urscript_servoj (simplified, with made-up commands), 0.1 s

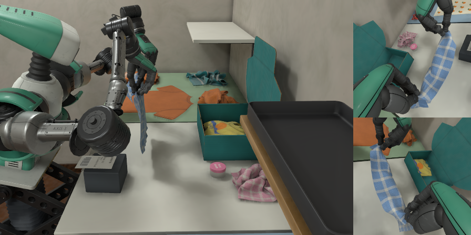R joints 110 26 -53 112 92 -101 49, 395 14 1078, -20 -1 -98, 76 63 -16, 0, tips 16 38 123, 22 48 125, 3 47 125, -12 47 121, -28 49 110. L joints 99 65 -37 118 109 -104 24, 392 206 1086, -19 0 -98, -78 61 15, 0, tips 13 -41 123, 22 -50 126, 6 -49 126, -13 -47 122, -28 -49 109. Torso joints 147. Base. Camera 502 -1009 1418, 2 92 -40, 100 -2 0
right: servoj([1.9119, 0.4624, -0.9254, 1.9540, 1.6141, -1.7657, 0.8540])
right: rq_move(255)
right: set_thumb([0.016, 0.038, 0.123])
right: set_index([0.022, 0.048, 0.125])
right: set_middle([0.003, 0.047, 0.125])
right: set_ring([-0.012, 0.047, 0.121])
right: set_little([-0.028, 0.049, 0.110])
left: servoj([1.7339, 1.1299, -0.6500, 2.0667, 1.9009, -1.8124, 0.4195])
left: rq_move(255)
left: set_thumb([0.013, -0.041, 0.123])
left: set_index([0.022, -0.050, 0.126])
left: set_middle([0.006, -0.049, 0.126])
left: set_ring([-0.013, -0.047, 0.122])
left: set_little([-0.028, -0.049, 0.109])
set_torso([0.147])
set_base([0.000, 0.000, 0.0000])

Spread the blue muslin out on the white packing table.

right: servoj([1.9177, 0.4473, -0.9366, 1.9767, 1.6416, -1.7659, 0.9061])
right: set_thumb([0.021, 0.072, 0.105])
right: set_index([0.018, 0.026, 0.114])
right: set_middle([0.005, 0.037, 0.119])
right: set_ring([-0.013, 0.047, 0.121])
right: set_little([-0.028, 0.050, 0.109])
left: servoj([1.7111, 1.1869, -0.6237, 2.0917, 1.9596, -1.8156, 0.4172])
left: rq_move(254)
left: set_thumb([0.020, -0.076, 0.104])
left: set_index([0.018, -0.026, 0.114])
left: set_middle([0.005, -0.037, 0.119])
